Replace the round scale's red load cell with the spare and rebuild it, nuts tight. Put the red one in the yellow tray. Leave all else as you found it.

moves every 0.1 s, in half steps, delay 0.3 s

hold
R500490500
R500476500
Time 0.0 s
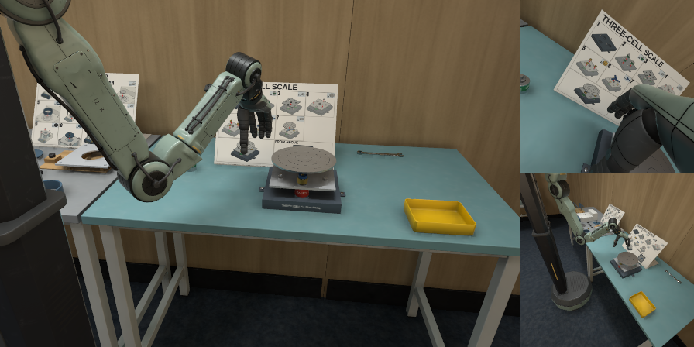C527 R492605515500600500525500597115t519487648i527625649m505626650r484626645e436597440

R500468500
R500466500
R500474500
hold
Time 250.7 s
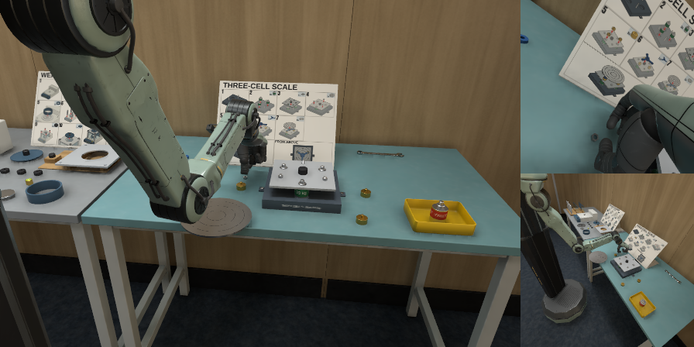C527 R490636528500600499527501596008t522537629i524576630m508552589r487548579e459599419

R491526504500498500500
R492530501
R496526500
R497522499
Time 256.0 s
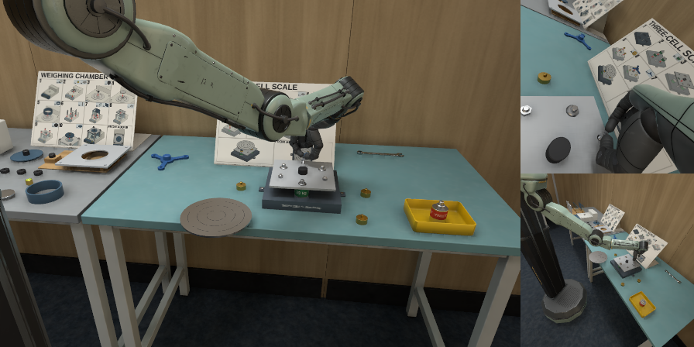C527 R535623524500600500437500578000t523542629i524569630m508553578r486551569e501561439

R501502502
R499508503
R500510504
R501512502
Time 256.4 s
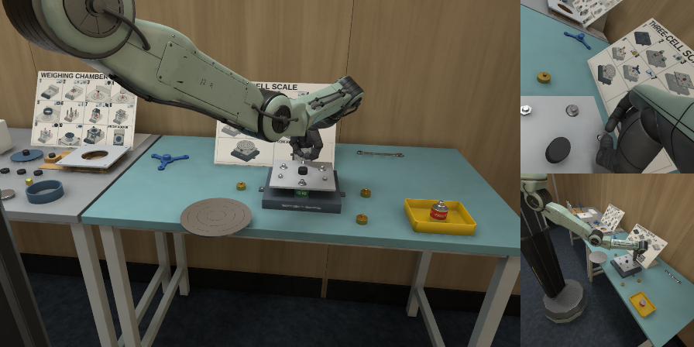C527 R535623524500600500437500578000t523542629i524569630m508553578r486551569e501561439

R500510500500510500500
R502506499500526500500
R501504497500538500500
R499504498500542500500
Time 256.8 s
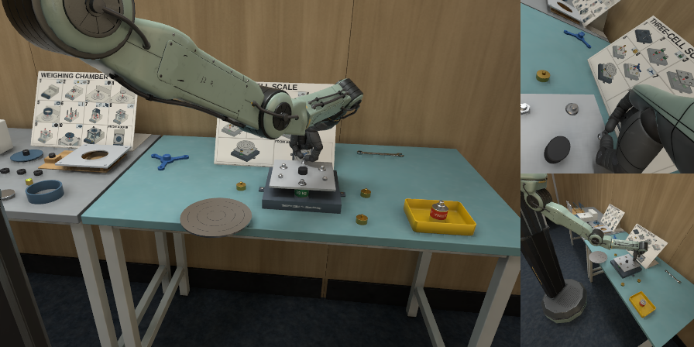C527 R535625525500600500438500578000t523542629i525568630m508553578r486551569e501560440

R499504498500542500500
R501504497500546500500
R501504497499558498500
R501504497499566498500
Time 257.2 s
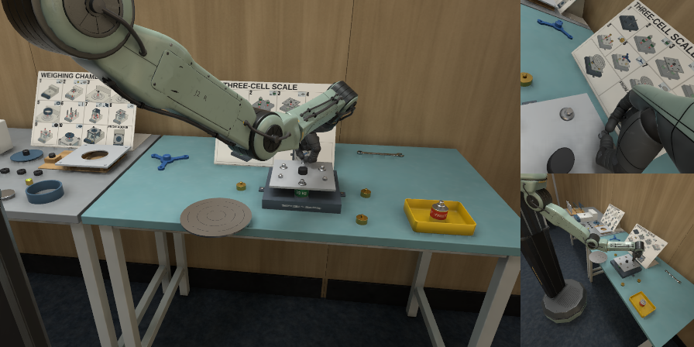C527 R535625525500600500455500589000t523542629i525568630m508553578r486551569e496572434

R499504498500568500500
R499504498500568500500
R499504498499568498500
R499504498499560498500t500503499i500498500
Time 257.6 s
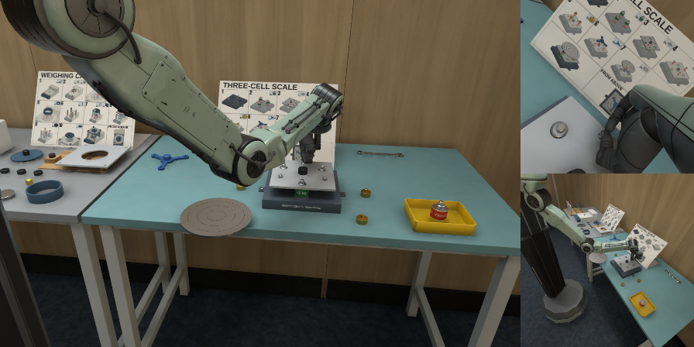C527 R536625524500600500500500600000t523542629i525568630m508553578r486551569e487583428

R498504501501536497500t500501500i500499500
Rt500499500i500501500
R501504502500502500500
Rt501499500i500502500
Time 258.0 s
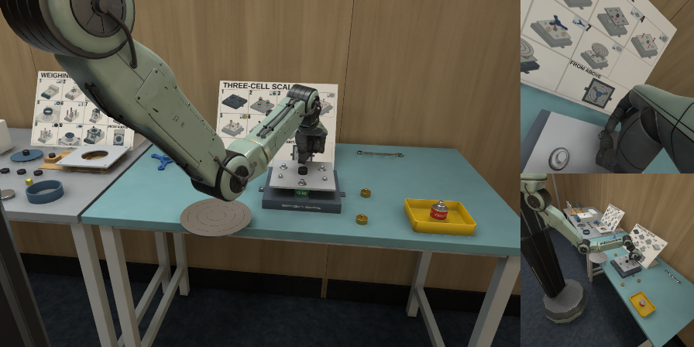C527 R536625523500600500543500590000t523542629i525568630m508553578r486551569e479589426

Rt501499500i500502500
Rt500497500i499504500
Rt500496500
hold
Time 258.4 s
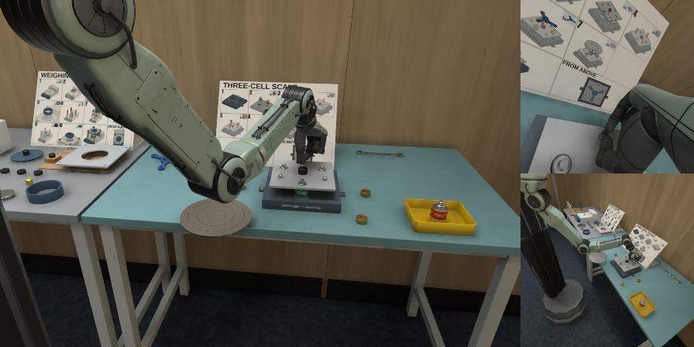C527 R536625523500600500552500586002t522540629i525569630m508553578r486551569e478590425

Rt500499500i500501500m500499503r500499503
Rt500501500i500501500m500499507r500499506
Rt500502500m500500507r500499507
Rm499500507r501499506
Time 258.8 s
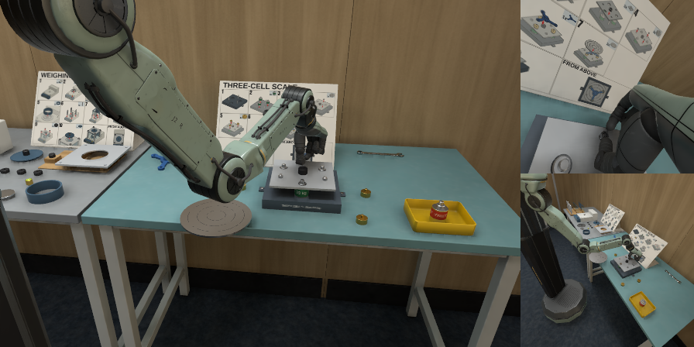C527 R536626523500600500552500586007t522537629i524573630m508553578r486551569e478590425

Rm499500505r501499505
hold
R496500500m500500502
R482502505
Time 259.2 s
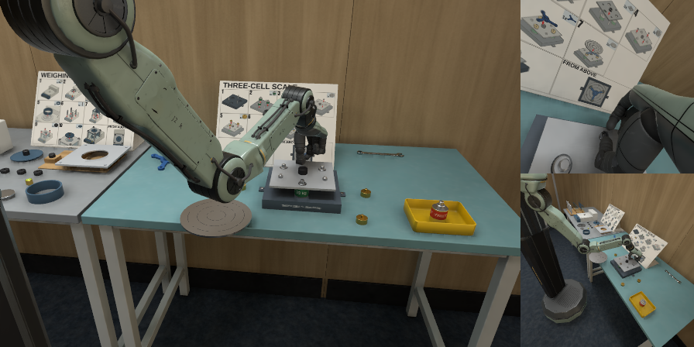C527 R536626523500600500552500586005t522538629i524574630m508553586r486549577e478590425

R472502506
R483500494m500500501
R498500477
R514502475
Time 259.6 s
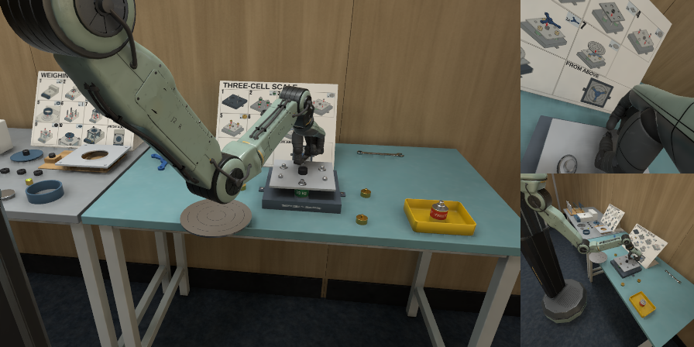C527 R534626524500600500552500586005t522538629i524574630m508552589r487549579e477590425

R528502478i500498500
R535504486
R529502502i500495499
R516500520
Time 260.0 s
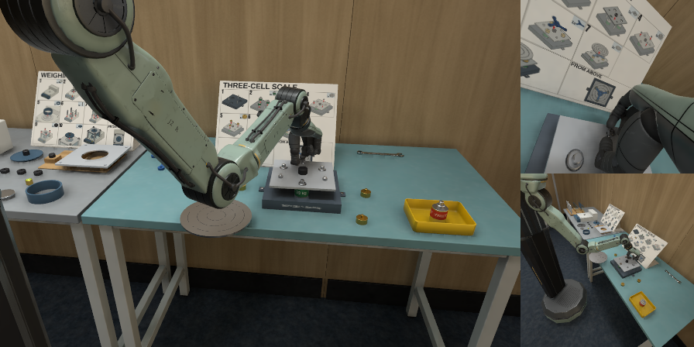C527 R531626522500600501551499586007t522539629i524577631m508552589r487549579e475592423

R501500530i500499500
R485500527i500501500
R476500516500500500500i500501500
R470500505
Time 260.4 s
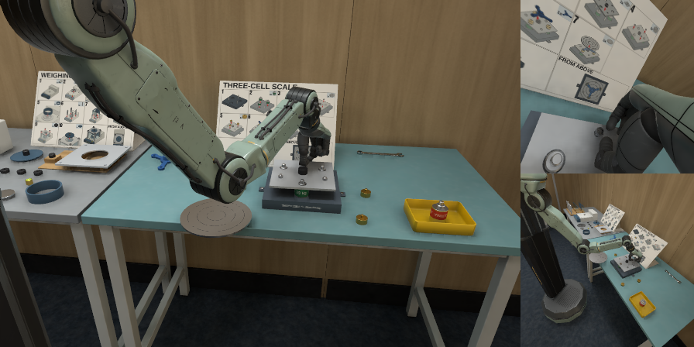C527 R538626523500600500552500586005t522539629i524573631m508552589r487549579e479589425

R467500498t505504499
R479502485t504504499
R498502473t501501500
R517500472t499499500
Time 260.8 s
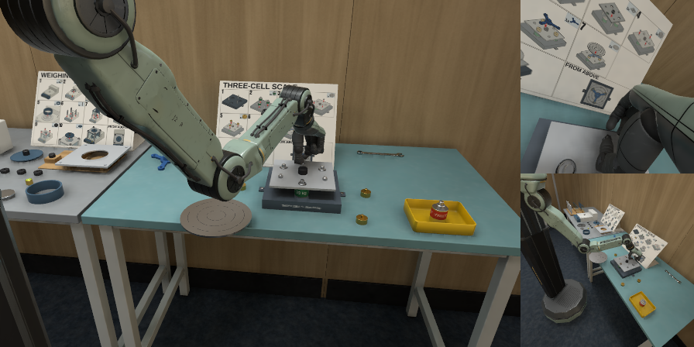C527 R533626525500600500552500586007t521537629i524574631m508552590r487549579e477589427

R528500478
R538502488
R533502502i500495498
R518498519i500496499
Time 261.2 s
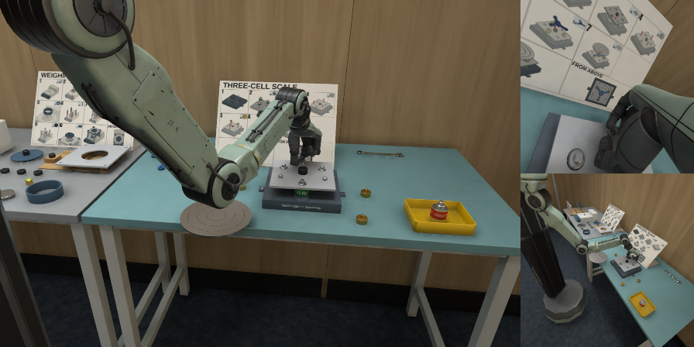C527 R532626522500600500551499586007t523539629i524578632m508552590r487549579e475592423

R498498529i500499500
R482500526
R474500516t501501500
R470500505t504503499
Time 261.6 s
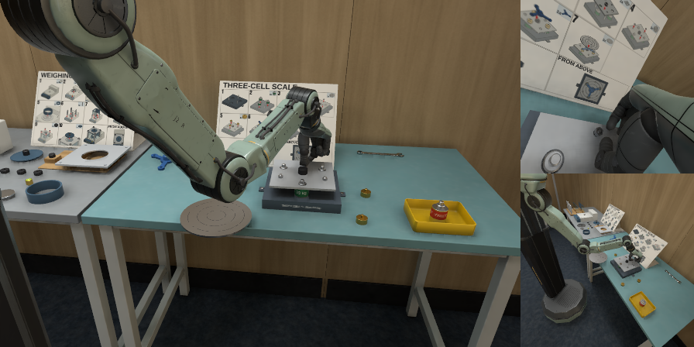C527 R538626522500600500552500586006t522538629i524574630m508552589r487549579e479589425

R469502497t505504499
R481504484t503504499
R498500473t501501500
R515498473t499499500
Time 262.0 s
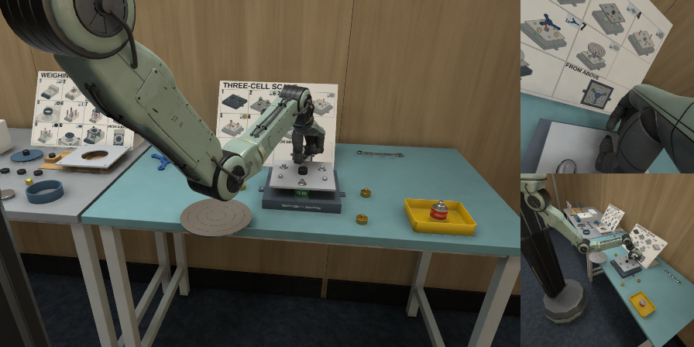C527 R533626525500600500552500586006t522538629i524574631m508552589r487549579e477589427

R528500478t499499500
R538502488
R534502500i500495498
R519500516i500496498
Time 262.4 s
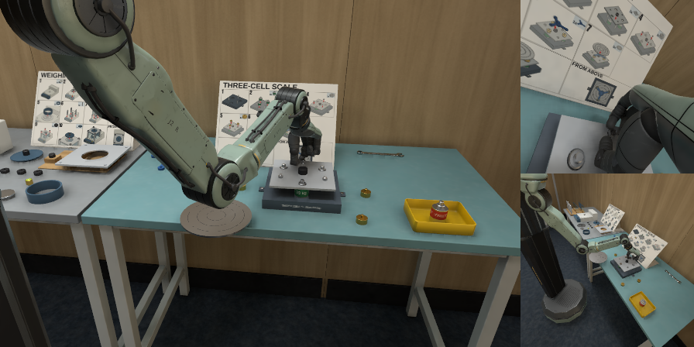C527 R532626522500600500551499586007t523539629i524578632m508552590r487549579e475592423

R499500530i500499499
R481500529
R475500518i500501501
R472500505
